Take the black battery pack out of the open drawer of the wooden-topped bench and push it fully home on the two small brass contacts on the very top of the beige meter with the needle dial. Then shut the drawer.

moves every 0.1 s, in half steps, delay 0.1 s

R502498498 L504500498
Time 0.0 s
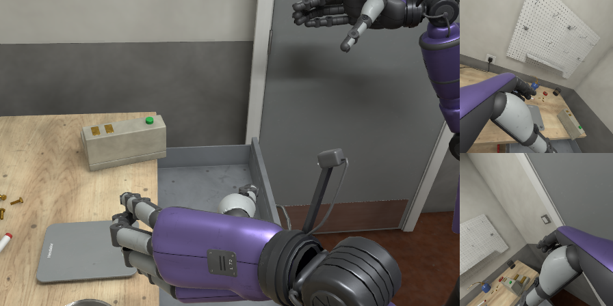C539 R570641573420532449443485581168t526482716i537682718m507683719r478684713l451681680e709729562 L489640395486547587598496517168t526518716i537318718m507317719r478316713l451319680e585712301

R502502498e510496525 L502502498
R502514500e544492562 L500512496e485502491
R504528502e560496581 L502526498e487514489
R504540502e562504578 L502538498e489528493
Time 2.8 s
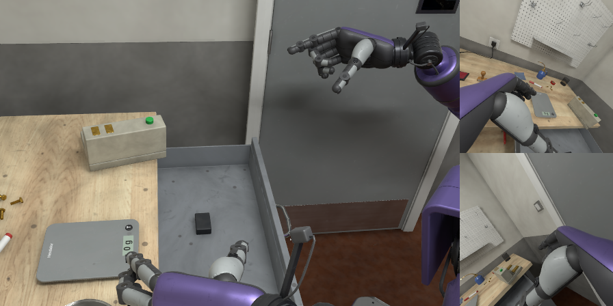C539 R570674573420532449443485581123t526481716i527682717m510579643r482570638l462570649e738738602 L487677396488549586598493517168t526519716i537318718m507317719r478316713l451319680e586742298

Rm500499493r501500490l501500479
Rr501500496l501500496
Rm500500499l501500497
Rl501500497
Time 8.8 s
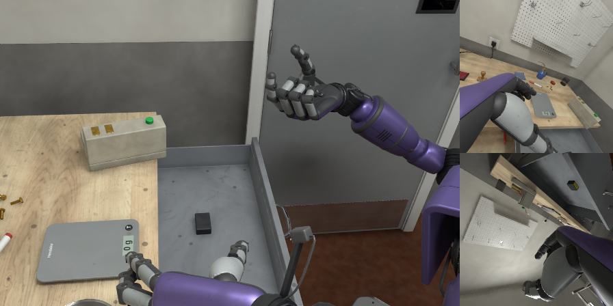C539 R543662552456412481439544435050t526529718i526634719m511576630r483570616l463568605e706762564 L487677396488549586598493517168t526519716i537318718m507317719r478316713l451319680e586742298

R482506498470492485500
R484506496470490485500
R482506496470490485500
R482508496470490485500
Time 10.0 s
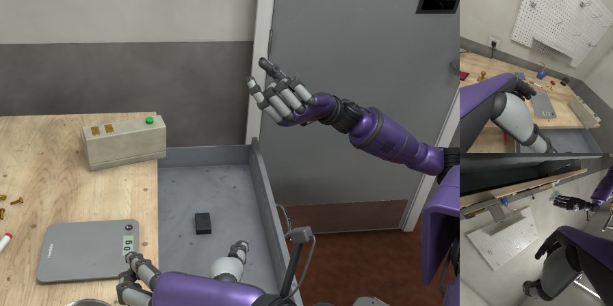C539 R527671553427437528463501407050t526529718i526634719m511576630r483570616l463568605e705761565 L487677396488549586598493517168t526519716i537318718m507317719r478316713l451319680e586742298

hold
hold
hold
hold
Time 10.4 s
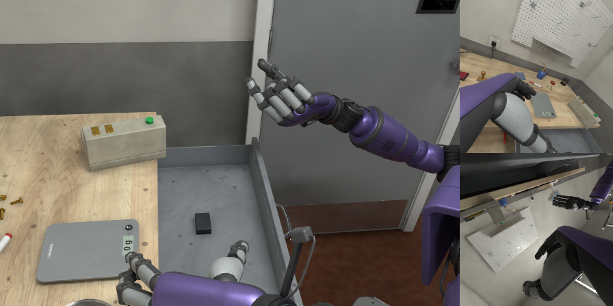C539 R527671553426438527464502407050t526529718i526634719m511576630r483570616l463568605e706760568 L487677396488549586598493517168t526519716i537318718m507317719r478316713l451319680e586742298

R504496498
R504494496
hold
hold
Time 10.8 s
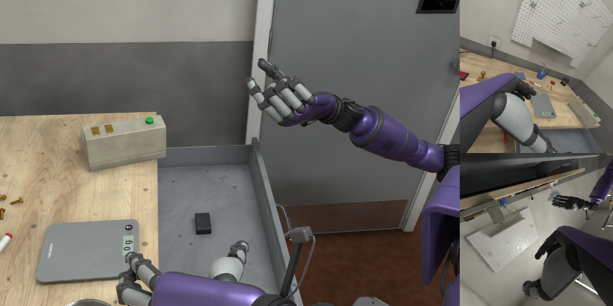C539 R527671553426438527464502407050t526529718i526634719m511576630r483570616l463568605e706760568 L487677396488549586598493517168t526519716i537318718m507317719r478316713l451319680e586742298

hold
R492504497487496493500
R481512494474494484500
R479516494470492481500
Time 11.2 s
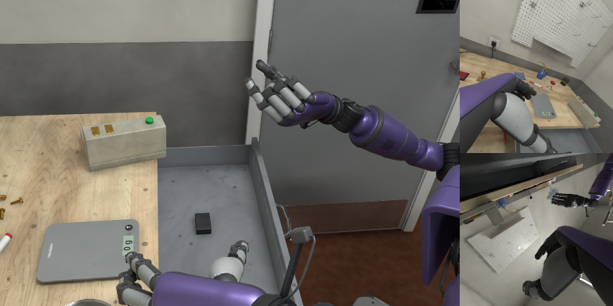C539 R525672553424443530466496406050t526529718i526634719m511576630r483570616l463568605e705759570 L487677396488549586598493517168t526519716i537318718m507317719r478316713l451319680e586742298

R481518494470492481500
R481518492472490481500
R481520492472490481500
R481522492472490479500
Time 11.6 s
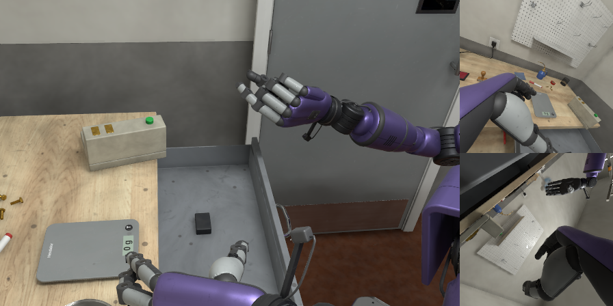C539 R520678552415462537469478407050t526529718i526634719m511576630r483570616l463568605e704751583 L487677396488549586598493517168t526519716i537318718m507317719r478316713l451319680e586742299

R481522492472490479500
R481520492472492479500
R481524492474492478500
R483524490474490476500
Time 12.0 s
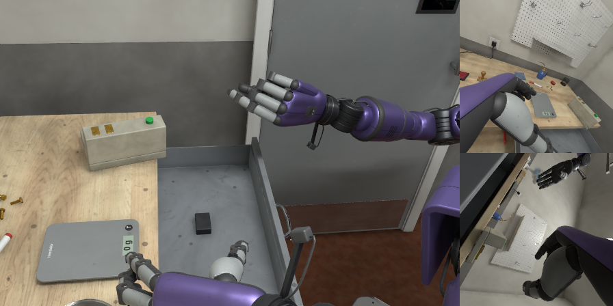C539 R514686550409488539468461414050t526529718i526634719m511576630r483570616l463568605e699737598 L487677396488549586598493517168t526519716i537318718m507317719r478316713l451319680e587742299

R483524490472490477500
R483522488472492477500
R483524488472494477500
R485524487472494477500
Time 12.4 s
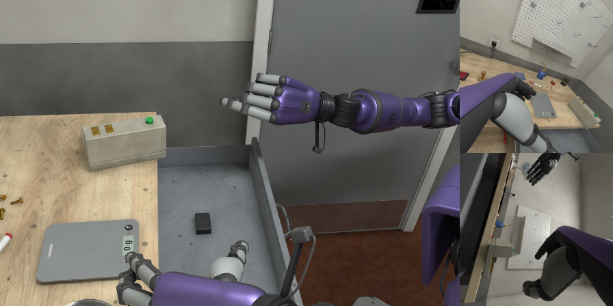C539 R510692548407509535465449421050t526529718i526634719m511576630r483570616l463568605e695729605 L487677396488549586598493517168t526519716i537318718m507317719r478316713l451319680e586742298

R487526487474492476500
R487526485474492476500e469446529
R485526485472494477500e468450525
R487526485472494477500
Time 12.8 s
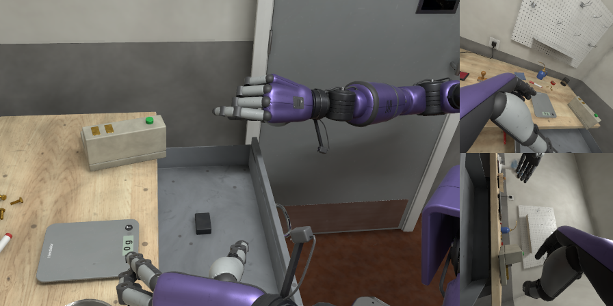C539 R506701545410535525457439433050t526529718i526634719m511576630r483570616l463568605e688718612 L487677396488549586598493517168t526519716i537318718m507317719r478316713l451319680e586742298

R488526483474494476500
R488524483474496476500
R488526483473496474500
R490526483473496474500
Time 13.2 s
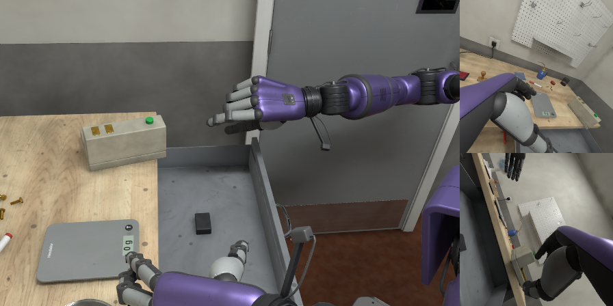C539 R503709540418555513447435445050t526529718i526634719m511576630r483570616l463568605e682709615 L487677396488549586598493517168t526519716i537318718m507317719r478316713l451319680e586742298

R491526485473496474500
R492526483473496474500
R492526483473496474500
R494526480473496474500
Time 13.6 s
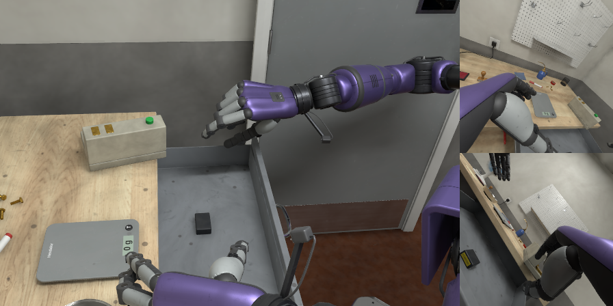C539 R501716536429570500437436456050t526529718i526634719m511576630r483570616l463568605e677701617 L487677396488549586598493517168t526519716i537318718m507317719r478316713l451319680e586742298

R494524482475498474500e463438510
R494522480475498474500e460434506
R494524478475498474500e460434504
R494522480475498474500
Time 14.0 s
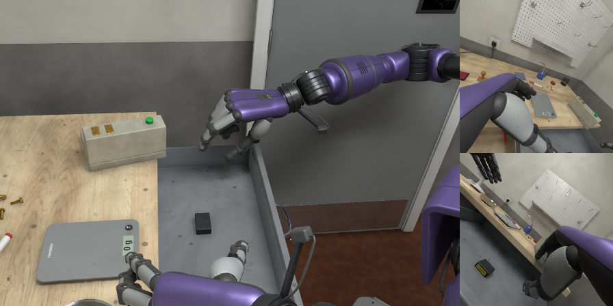C539 R500723531444581483426442467050t526529718i526634719m511576630r483570616l463568605e671690619 L487677396488549586598493517168t526519716i537318718m507317719r478316713l451319680e586742298

R496524482475498474500
R498520482475498474500
R500520480477500474500
R496518480479500474500e460476480
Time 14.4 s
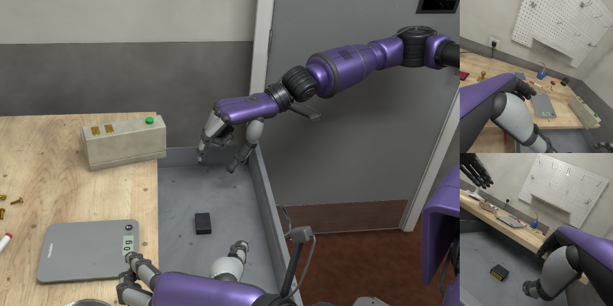C539 R500729526462586466415453476050t526529718i526634719m511576630r483570616l463568605e663676620 L487677396488549586598493517168t526519716i537318718m507317719r478316713l451319680e586742298

R496520480479500474500e463514471
R498520478477500474500
R500518478477502474500
R500516478477502474500
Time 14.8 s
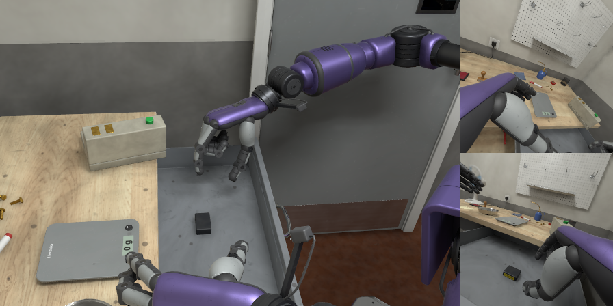C539 R500734521481585450407468482050t526529718i526634719m511576630r483570616l463568605e657673616 L487678396488549586598493517168t526519716i537318718m507317719r478316713l451319680e587742299

R500516480477502474500
R500516478477500474500
R500514478477500474500
R500512480480502478500e466530461
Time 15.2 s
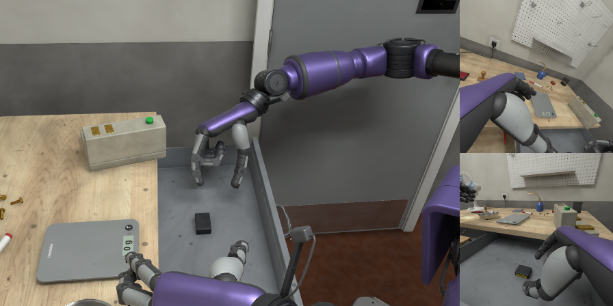C539 R501738515499576435402487485050t526529718i526634719m511576630r483570616l463568605e651681609 L487677396488549586598493517168t526519716i537318718m507317719r478316713l451319680e587742298

R498510484484502481500e468524463
R499506490491502487500
R501504492493502493500
R502500496498502496500
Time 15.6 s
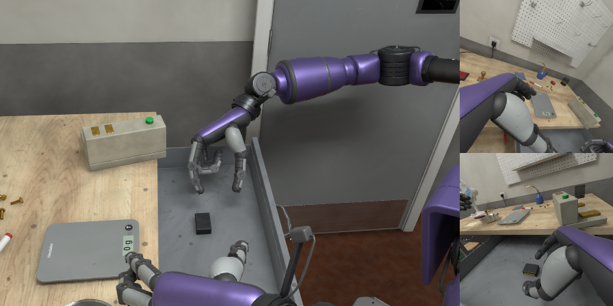C539 R501739512509567427401499486050t526529718i526634719m511576630r483570616l463568605e646685603 L487677396488549586598493517168t526519716i537318718m507317719r478316713l451319680e586742298

hold
hold
hold
hold
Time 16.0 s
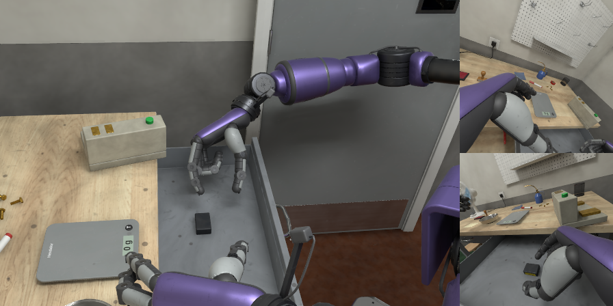C539 R501740511510567426401500487050t526529718i526634719m511576630r483570616l463568605e645686603 L487677396488549586598493517168t526519716i537318718m507317719r478316713l451319680e586742298

hold
hold
R502498500
hold
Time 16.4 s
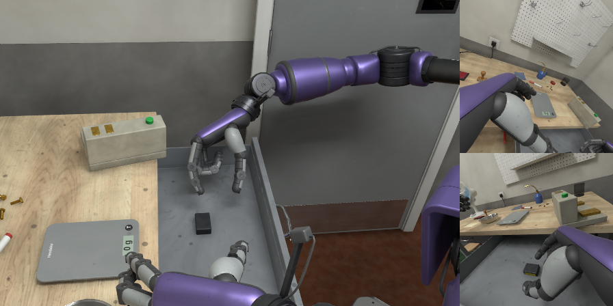C539 R501740511510567426401500487050t526529718i526634719m511576630r483570616l463568605e645685603 L487677396488549586598493517168t526519716i537318718m507317719r478316713l451319680e586742298

hold
R502498500
hold
R499502494
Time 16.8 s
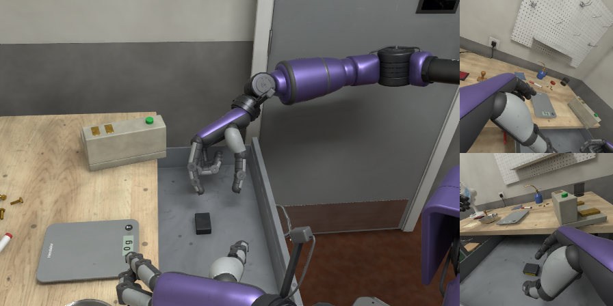C539 R501740512510567426401500487050t526529718i526634719m511576630r483570616l463568605e645686603 L487677396488549586598493517168t526519716i537318718m507317719r478316713l451319680e586742298

R490512483
R479524468
R470532457
R470540455
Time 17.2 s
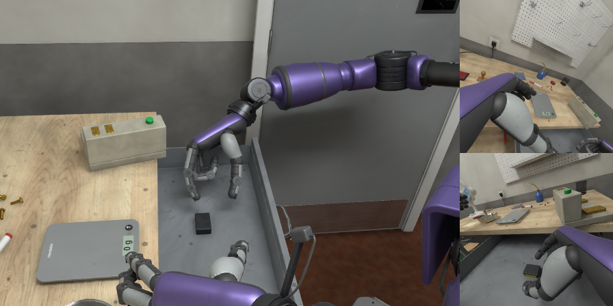C539 R496745506511566426401500486050t526529718i526634719m511576630r483570616l463568605e640689596 L487677396488549586598493517168t526519716i537318718m507317719r478316713l451319680e586742298

R474546458e462530439
R481548466t500507500i500493500e471528449
R490546477i500489500
R497538486t500506500
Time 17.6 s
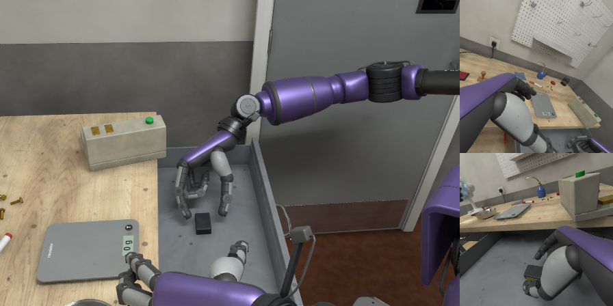C539 R492754499511566426401501485044t526533718i526630719m511576630r483570616l463568605e635692589 L487678396488549586598493517168t526519716i537318718m507317719r478316713l451319680e586742298

R499524494t500504500i500496500
R504514498t500504500i500498500
R504506498i500498500
Rt500513498i501487498m500500496r500501496l500501497
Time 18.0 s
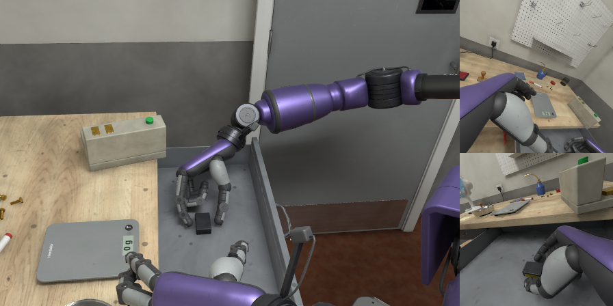C539 R491760498510567426401500487035t526539718i527625719m511576630r483570616l463568605e635696586 L487677396488549586598493517168t526519716i537318718m507317719r478316713l451319680e586742298

Rt500504500i500499500m500501500r499500500l500500499
Rt501514498i501490498m500500498r500500498l500500498
Rt500502501i499500501m500500503r500500502l500500502
Rt500502501m500500502
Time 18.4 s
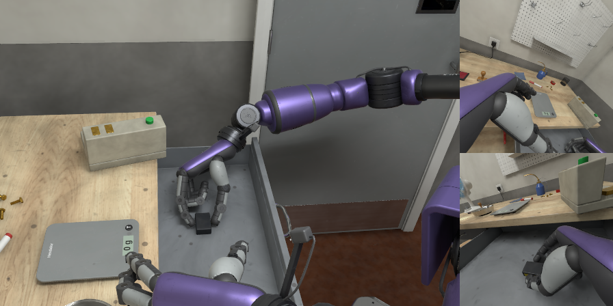C539 R491760498510567426401500487020t527550717i527617718m511576628r483570614l463568603e635696586 L487677396488549586598493517168t526519716i537318718m507317719r478316713l451319680e586742298

Rt501510498i501490498m500501500r500500499l501500500
Rt502533490i504468490m500500495r500500495l501501495
Rt505548482i507453482m500499494r500500495
Rm500500494r500500495l501501496
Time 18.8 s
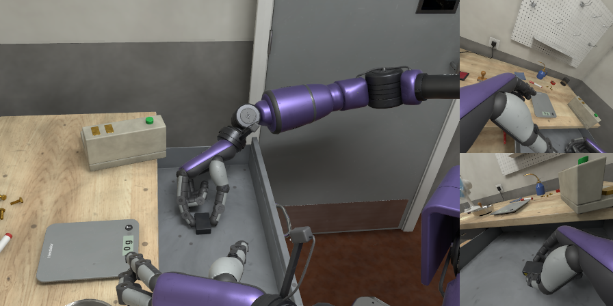C539 R491760498510567426401500487017t526553717i527616718m511576626r483571612l463569601e635696586 L487677396488549586598493517168t526519716i537318718m507317719r478316713l451319680e586742298

Rm500500494r500501495l501501496
Rm500500495r500501495l501501496
Rm500500495r499501495l500501496
Rm500500495r499501495l500501496
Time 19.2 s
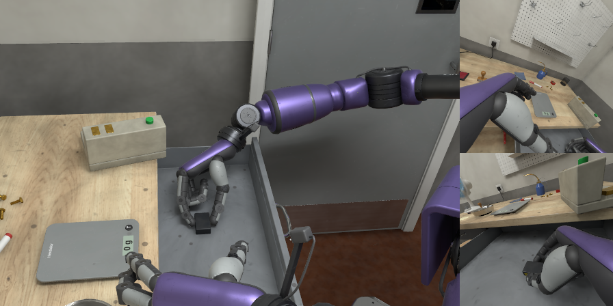C539 R491760498510567426401500487017t526553717i526616718m512576618r483571606l463571595e635696586 L487677396488549586598493517168t526519716i537318718m507317719r478316713l451319680e586742298

R502490500m500500495r499501495l500501496
R502474500m500501495r500501496l500501496
R502452502m500502497r500502497l500501497
R501432510e488470501
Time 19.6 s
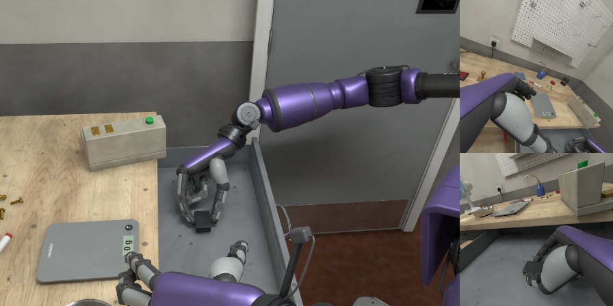C539 R491757498509566426401500487017t526553717i526616718m512577612r483572600l462572590e635695587 L487678396488549586598493517168t526519716i537318718m507317719r478316713l451319680e586742298

R500418524502504500500m500502498r499503499e493458515
R500410542500512500500e507452531
R502412560500520500500
R501420574500524500500
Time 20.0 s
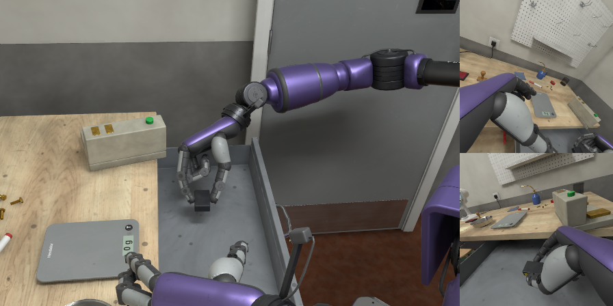C539 R491740505504567426400500495018t526553717i526616718m512579609r482575598l461573589e638685596 L487677396489549586598493517168t526519716i537318718m507317719r478316713l451319680e587742299

R500428580500524500500
R500432582500526498500e528450540
R500432582500526498500e523442534
R500432582500526500500e521442528
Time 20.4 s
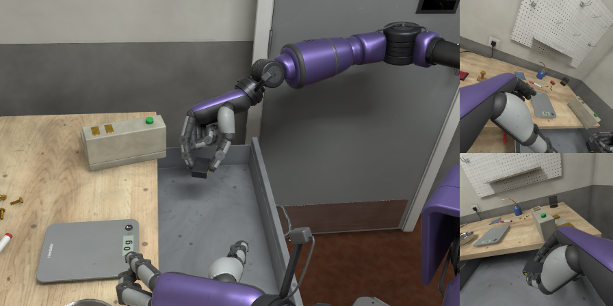C539 R489724523487567427401499517018t526553717i526616718m512579609r482575598l461573589e648669610 L487678396489549586598493517168t526519716i537318718m507317719r478316713l451319680e587742299

R500434582502526498500e520442522
R500434582502526498500e516442517
R498432581502526498500e513444511
R493430575502526498500e511448505
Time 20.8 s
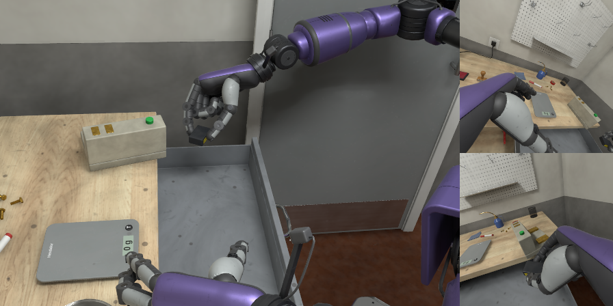C539 R488710542471566430407499537018t526553717i526616718m512579609r482575598l461573589e656650619 L487678396489549586598493517168t526519716i537318718m507317719r478316713l451319680e586742299

R486426568502526498500e498454496
R477422556502528498500
R465420537504528498500
R450422505504528498500
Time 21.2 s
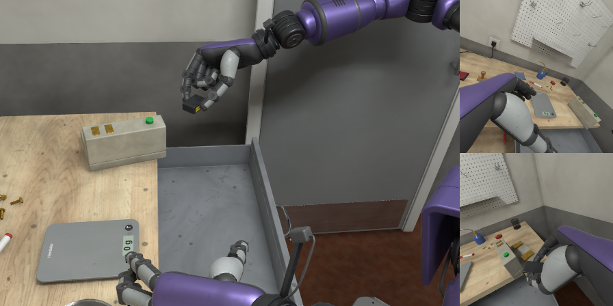C539 R482693558457566438418500557018t526553717i526616718m512579609r482575598l461573589e660635620 L487677396488549586598493517168t526518716i537318718m507317719r478316713l451319680e586742298

R437432468502528500500e422474441
R434448436502530500500e409478426
R436462418504530500500e401488415
R441472407504530502500e397500405
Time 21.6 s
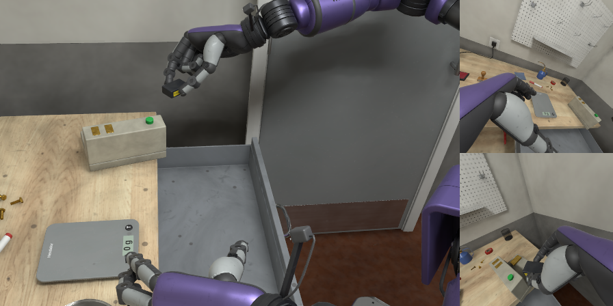C539 R468680552447567448431501572018t526553717i526616718m512579609r482575598l461573589e649626611 L487678396488549586598493517168t526519716i537318718m507317719r478316713l451319680e587742298

R442480401502530502500e398502395
R446488397500530502500e399504385
R450488400502528502500e406508380
R461492411502526502500e417536391
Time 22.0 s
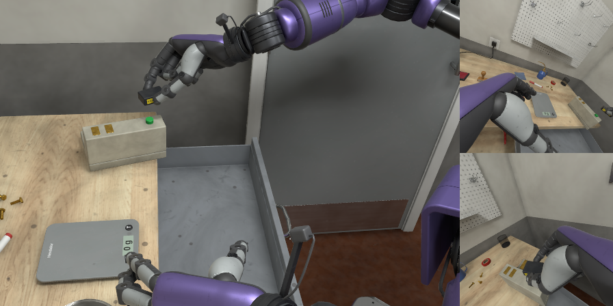C539 R455676532437567461448501586018t526553717i526616718m512579609r482575598l461573589e630622591 L487677396488549586598493517168t526518716i537318718m507317719r478316713l451319680e586742298

R469496429502520502500t504546482i508454483r500501499e431560410 Le484494500
R477502450500514502500e448566435
R489502469500508502500e468560459
R498502484e482542480
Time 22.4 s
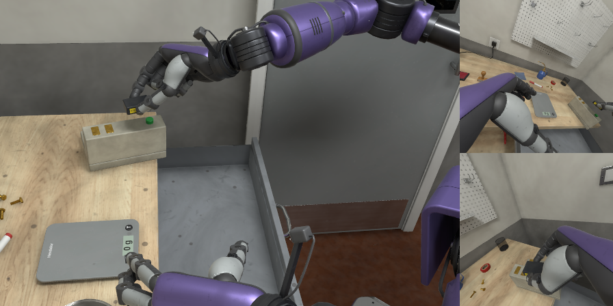C539 R448675520432568471461500592018t526553717i526616718m512579609r482575598l461573589e617627572 L487678396488549586598493517168t526519716i537318718m507317719r478316713l451319680e586742298

Re493526495
hold
L504498498
R494502497
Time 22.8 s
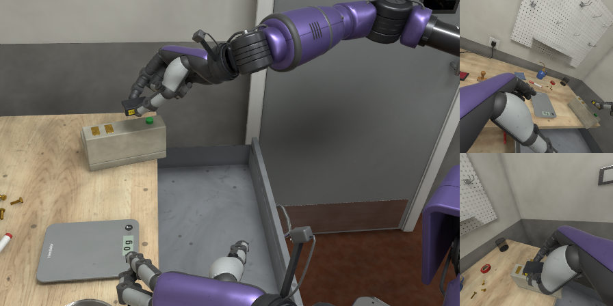C539 R448675519431567472461499592018t526553717i526616718m512579609r482575598l461573589e616631571 L487677396488549586598493517168t526519716i537318718m507317719r478316713l451319680e586742299

R480506496
R463512495
R449518495502502500500
R443520495504502502500
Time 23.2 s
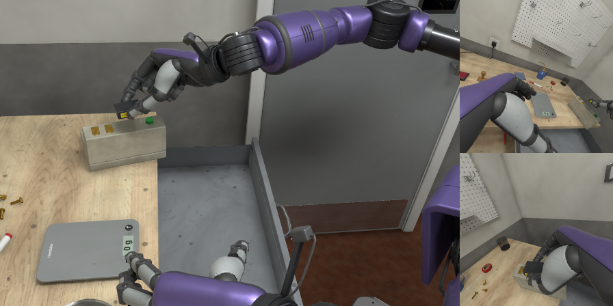C539 R441678519432568471461500592018t526553717i526616718m512579609r482575598l461573589e613633566 L487677396488549586598493517168t526519716i537318718m507317719r478316713l451319680e586742299

R443520493506502503500e463532411
R449522495
R457524496
R472526497502506504500
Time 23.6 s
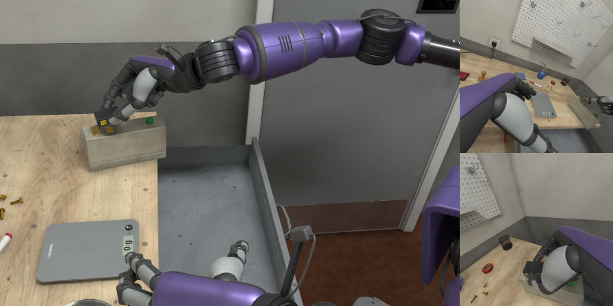C539 R428684518434569472460498592018t526553717i526616718m512579609r482575598l461573589e607637551 L487677396488549586598493517168t526519716i537318718m507317719r478316713l451319680e586742298

R486522497
R498518498503504506500
R504516500
R504514502
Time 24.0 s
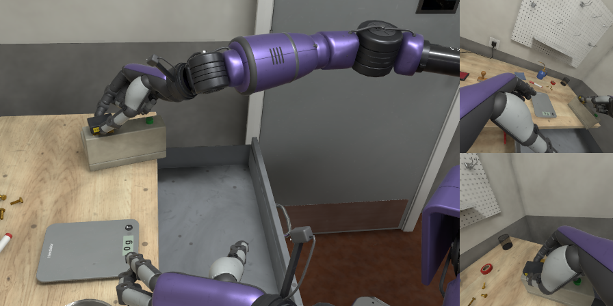C539 R424689518432569474462497592018t526553717i526616718m512579609r482575598l461573589e604641543 L487677396488549586598493517168t526519716i537318718m507317719r478316713l451319680e586742298

R504510500
R506508497
R504512498
R502516498
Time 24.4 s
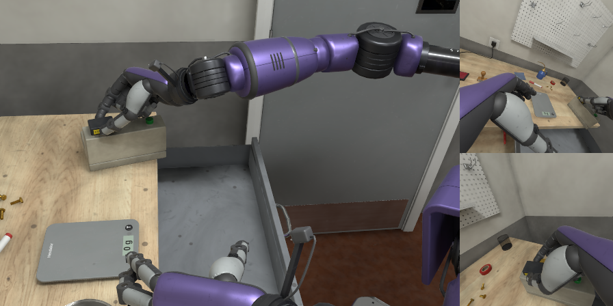C539 R424691518431568475462496592018t526553717i526616718m512579609r482575598l461573589e605643543 L488677396488549586598493517168t526519716i537318718m507317719r478316713l451319680e586742299

R502522496
R502526496
R500530496
R497534494500500496500
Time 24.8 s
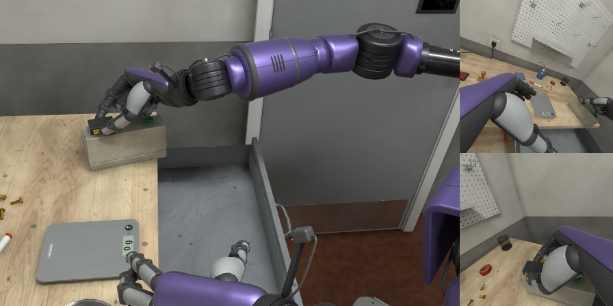C539 R424692518430567475462495593018t528554716i526616718m512579609r482575598l461573589e605644544 L488677396488549586598493517168t526519716i537318718m507317719r478316713l451319680e586742299

R497538490
hold
R497538488
hold
